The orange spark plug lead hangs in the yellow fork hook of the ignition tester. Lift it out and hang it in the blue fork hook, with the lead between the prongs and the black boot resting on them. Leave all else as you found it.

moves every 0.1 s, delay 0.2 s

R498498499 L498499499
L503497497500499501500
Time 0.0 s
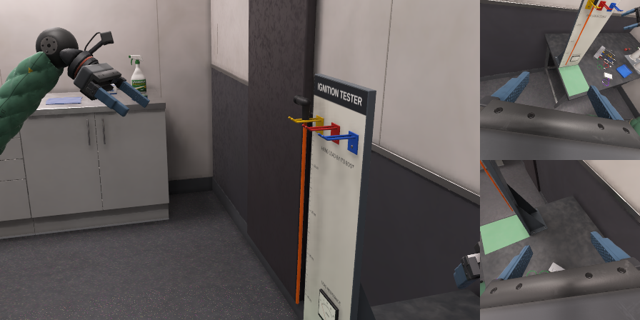C518 R586580388518565574597477497110e535568230 L445554518580558483482496402110e319615504

L511495493500498502493
L522491488501497503500
L533489482500495505495
L540487479500494506500
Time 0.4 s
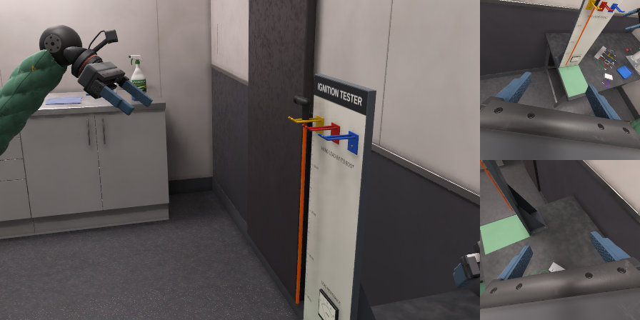C518 R586580388518565573597477497110e535568230 L450553515579560485484496401103e323611505

R499498499 L543486478501493507495
L544485477501493507500
L544485476501492506495e547470497
L543486477500492506500e546469495
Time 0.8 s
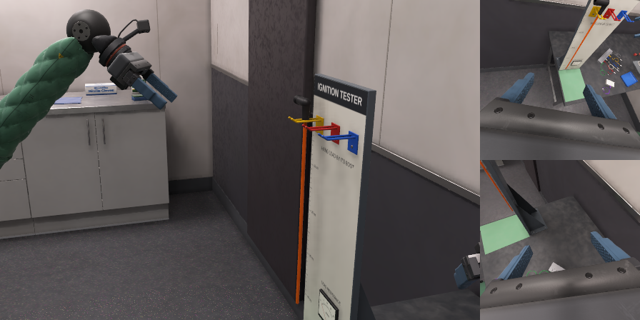C518 R586580388518565574597477497110e535568230 L469548506573568492494495400093e338598506

L544485477500493507494e548467492
L543484477501493507500
L543487477501493506495
L544484477501493506500
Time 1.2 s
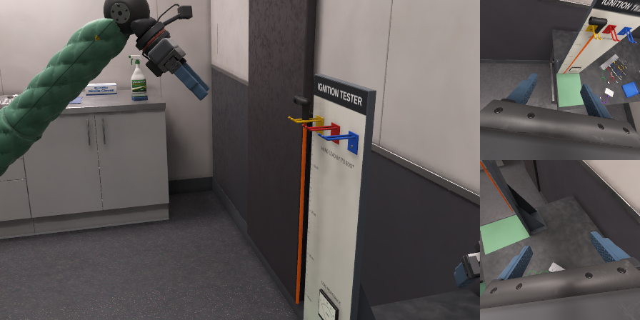C518 R586580388518565573597477497110e535567230 L486543498567574499504495400082e352587504

L543484477501493506495
R498498500 L543485477501493507500
L543487478501493507497
L541490480501493506500
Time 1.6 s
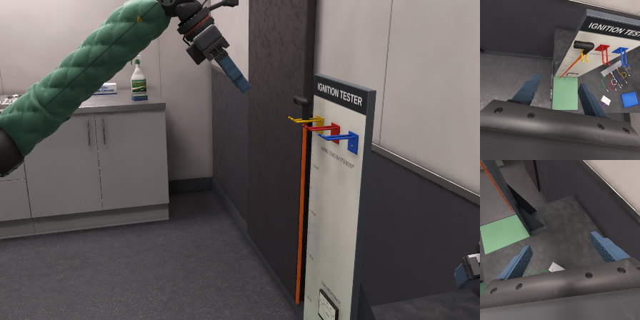C518 R586580388518565573597477497110e535568230 L506537489559580506515497401072e371572498

L540494484500493506500e549477470
L532499490500494505500e541485474
L522504496501495504500e530493481
L510503500e516499490
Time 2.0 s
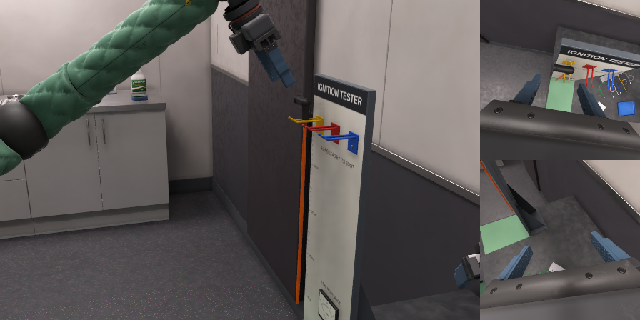C518 R586580388518565574597477496110e535568230 L524535481549586511525499403069e390559487

hold
hold
L498499499500500500500
L499499498500500500497
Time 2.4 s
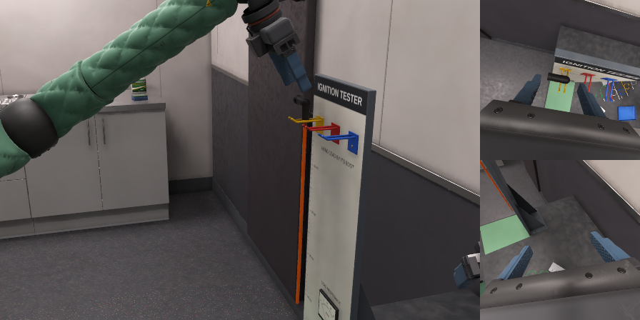C518 R586580388518565573597477497110e535567230 L528536481547587514528500404069e396556483

L501503499
L503511500500500500497
L505517501
L506519502500499500497
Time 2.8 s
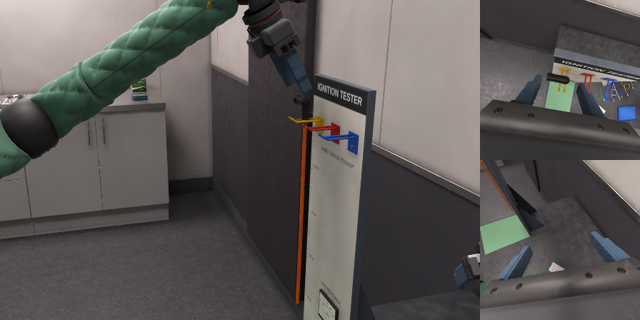C518 R586580388518565574597477497110e535567230 L529538481547587514528500404063e396557482

L506517502
L506515501500500500497
L504509500
L501503500
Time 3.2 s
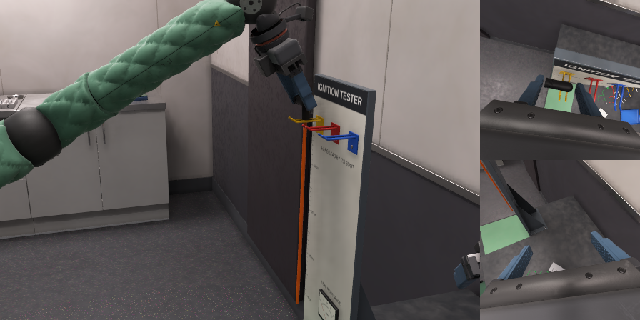C518 R586580388518565574597477497110e535567230 L533547482547587514529500404057e398562483

hold
L497498499500500500497
L498498499500500500496
hold
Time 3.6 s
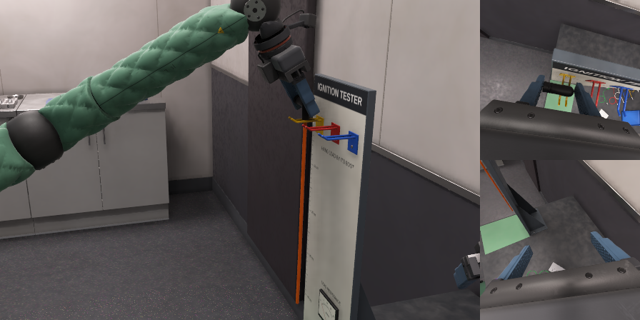C518 R586580388518565574597477497110e535567230 L533548483547587514529500404054e398563483

L499498499500500500497
L498498499
L498498499500500499497
hold
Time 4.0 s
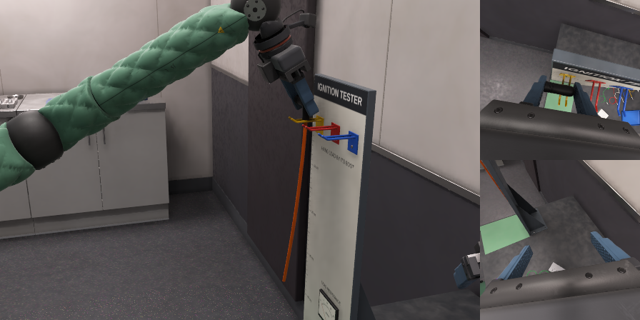C518 R586580388518565574597477497110e535567230 L533548483546588514529500404050e398562483

hold
L498498499500500500497
hold
hold
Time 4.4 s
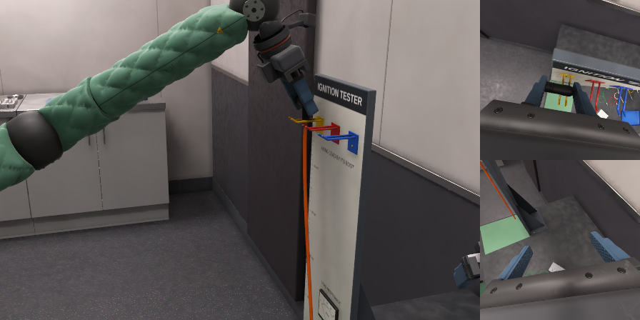C518 R586580388518565574597477497110e535567230 L533548483547587514529500404046e398563483

L498498499500500500497
hold
hold
hold
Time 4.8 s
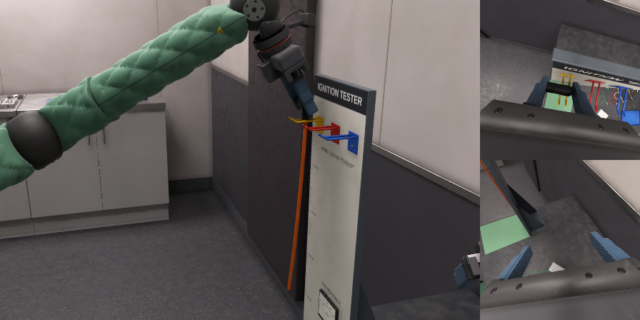C518 R586580388518565574597477497110e535567230 L533548483547587514529500404043e398563483

L497498499
L496497499500500500497
L497497499500500500496
L498497499500500500508
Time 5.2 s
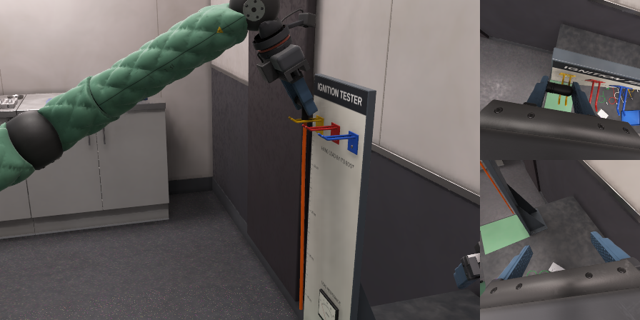C518 R586580388518565574597477497110e535567230 L533548483547587514529500404042e397563484

hold
L498498499500500500508
hold
L498499499500500500508
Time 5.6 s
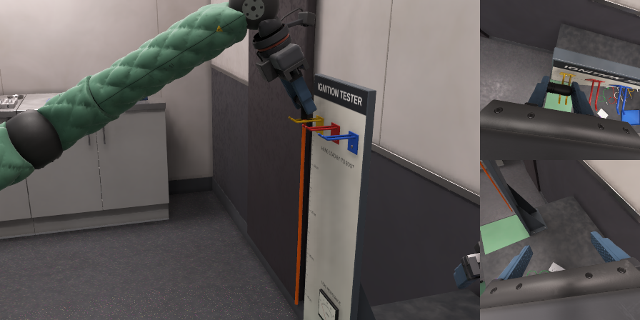C518 R586580388518565574597477497110e535567230 L533547482547587514529500404041e398562483

hold
hold
hold
hold
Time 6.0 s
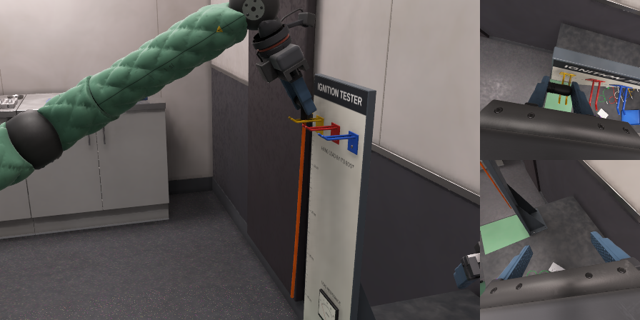C518 R586580388518565574597477497110e535567230 L533548482546588514529500404040e398562483

L498492499
L496487498
L489487496
L483492495
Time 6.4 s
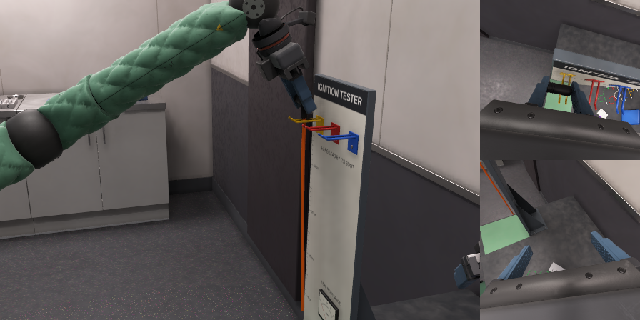C518 R586580388518565574597477497110e535567230 L533546483546588514529500404041e398562483

L479495494
L478497493
L481498488
L485498481
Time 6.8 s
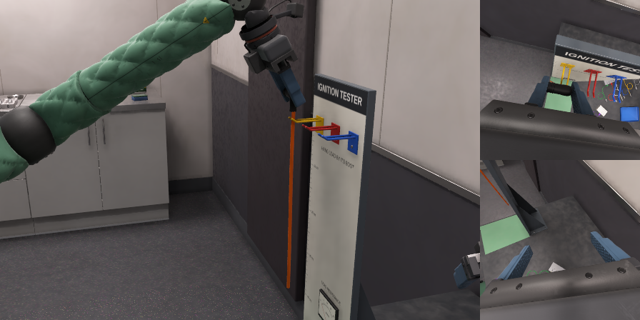C518 R586580388518565574597477497110e535567230 L525543480547587514529500404041e392561486

L495498474
L503498469e516502492
L508499466
L508499467
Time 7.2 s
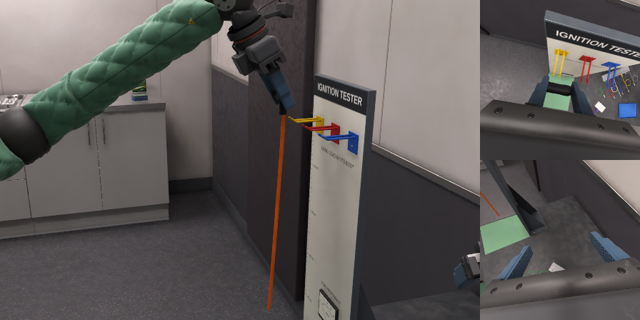C518 R586580388518565574597477497110e535567230 L522543472547587514529500404041e391561487

L507498468
L507497468
L507498469
L507498473
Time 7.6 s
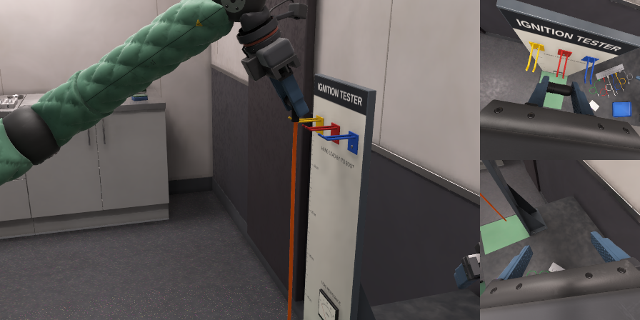C518 R586580388518565574597477497110e535567230 L527543458546588514529500404041e397560483

L507498481
L507498489
hold
L500499499
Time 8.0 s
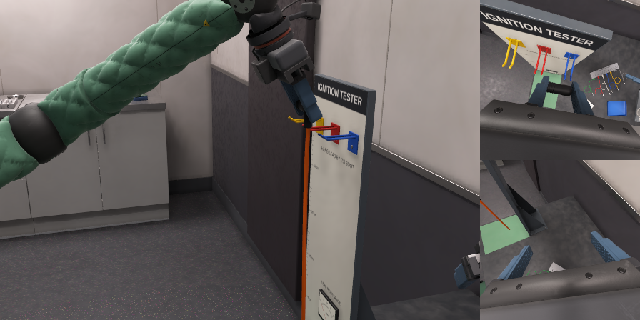C518 R586580388518565574597477497110e535567230 L530543448546588514529500404041e402558480

hold
L498498499
hold
hold
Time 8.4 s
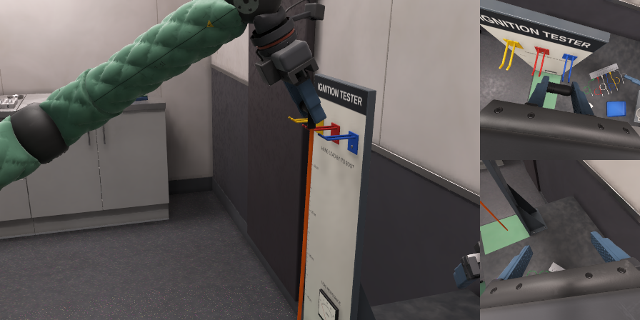C518 R586580388518565573597477497110e535567230 L531544448546587514529500404041e403558479

hold
hold
hold
L502499502
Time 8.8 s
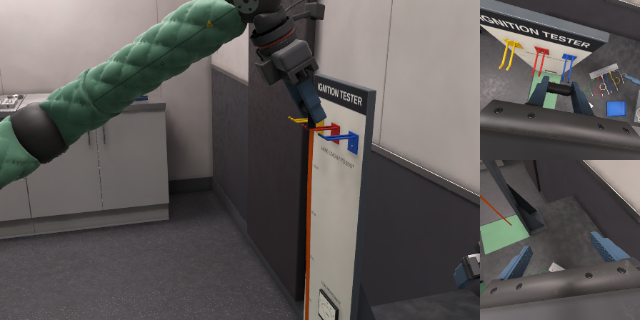C518 R586580388518565574597477497110e535567230 L531543448546587514529500404041e403558479

L507500504
L512499504
L514499504
L514499504
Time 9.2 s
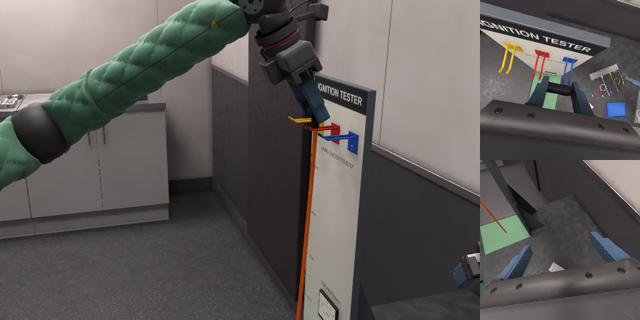C518 R586580388518565574597477497110e535567230 L535544450546588514528500404041e405558477

L513499504
L510502503
L506506501500500499500
L502507501
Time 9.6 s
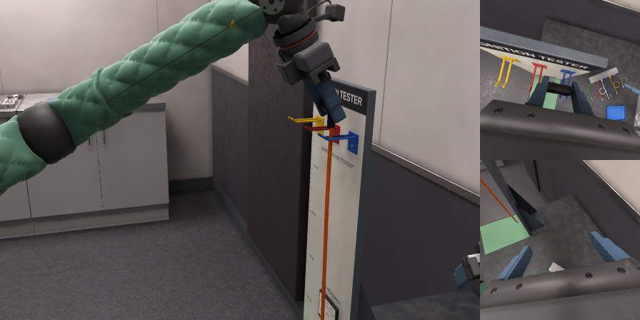C518 R586580388518565574597477497110e535567230 L541544451546588514528500404041e408557475

L499506500
hold
L498500499
hold
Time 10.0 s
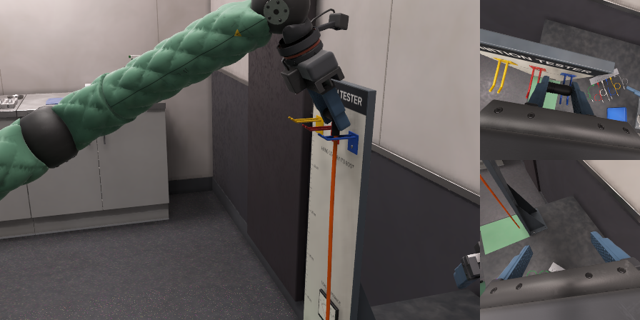C518 R586580388518565574597477497110e535567230 L542548452547587514529500404041e409559475

hold
hold
L499498499500500500521
hold
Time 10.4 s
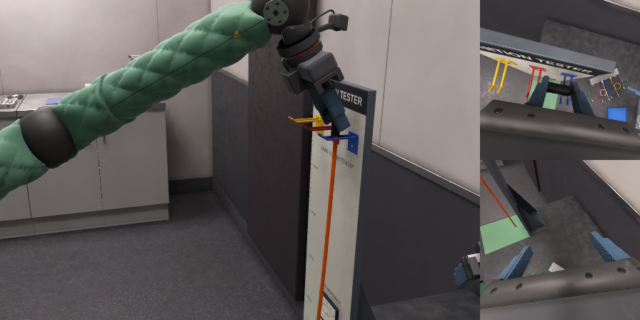C518 R586580388518565574597477497110e535567230 L542548452547587514529500404041e409559475

hold
hold
L495494499
L491486497e505498495
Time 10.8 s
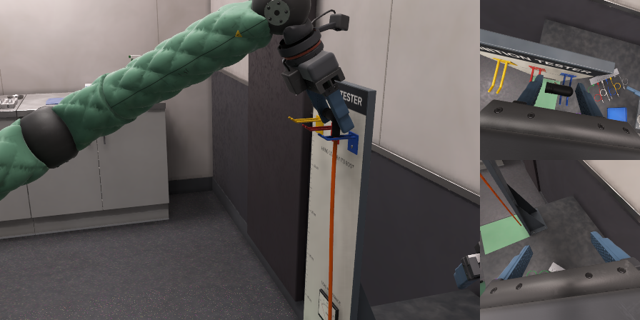C518 R586580388518565574597477497110e535567230 L542548452547587514529500404062e409559475

L485477495500500500508e498486496
L479470493e489472497
L470467491500500500519e483473501
L461472489
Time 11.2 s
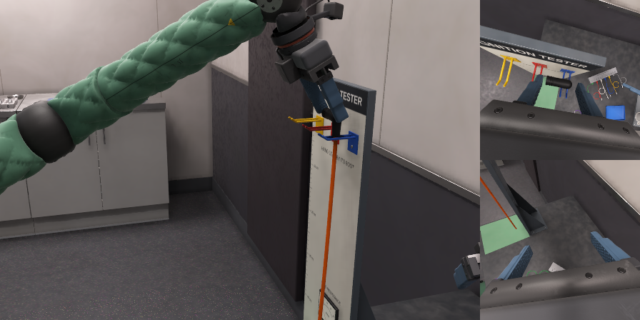C518 R586580388518565574597477497110e535567230 L537540450547587514529500404068e405552475

L463480490500500500504
L473487493
L485493495
L493496497
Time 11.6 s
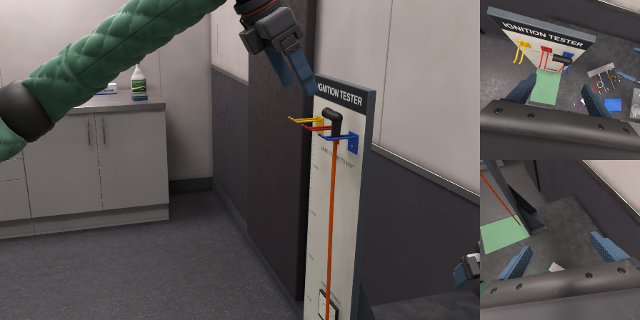C518 R586580388518565574597477497110e535567230 L523531446547587514529500404085e396547479

hold
hold
hold
hold
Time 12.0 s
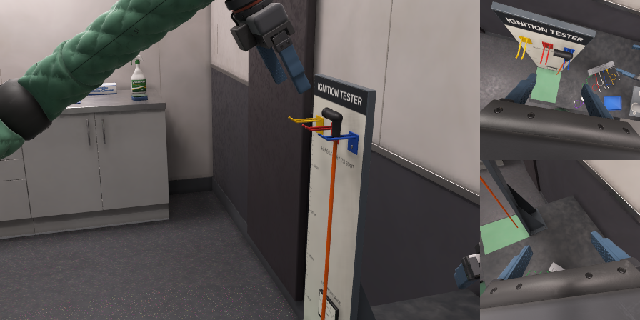C518 R586580388518565574597477497110e535568230 L522530446547587514529500404085e395547479

hold
hold
hold
hold
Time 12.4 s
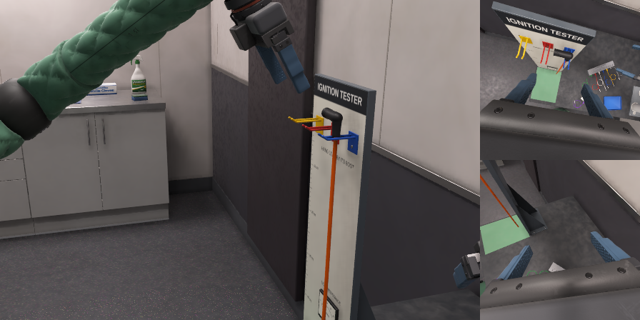C518 R586580388518565574597477497110e535567230 L522530446547587514529500404085e395547479

hold
hold
hold
hold
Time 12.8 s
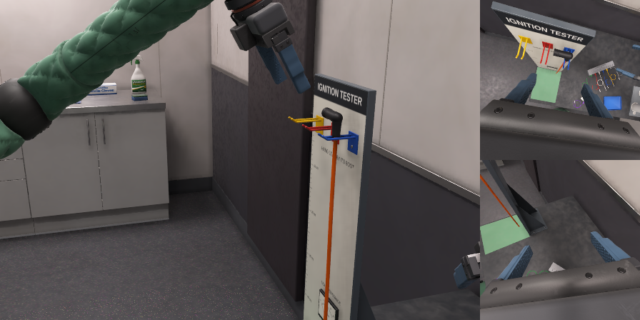C518 R586580388518565574597477497110e535567230 L522530446547587514529500404085e395547479

hold
hold
hold
hold
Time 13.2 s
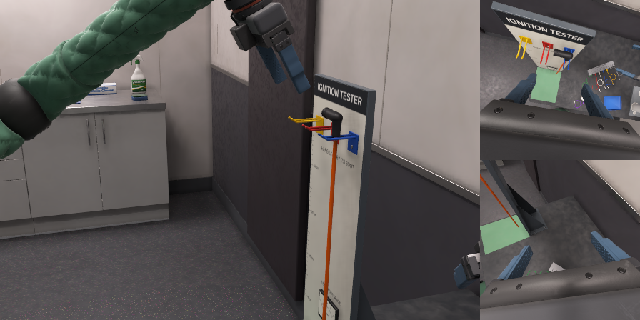C518 R586580388518565574597477497110e535567230 L522530446547587514529500404085e395547479

hold
hold
hold
hold
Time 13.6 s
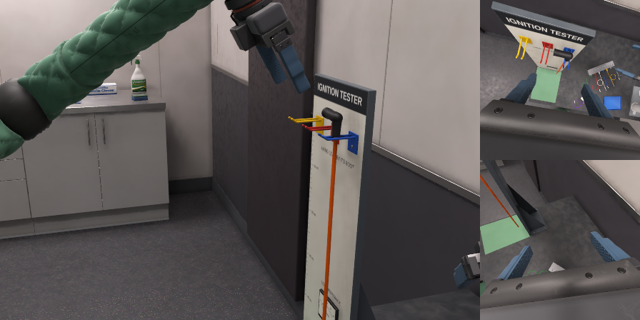C518 R586580388518565574597477497110e535567230 L522530446547587514529500404085e395547479

done
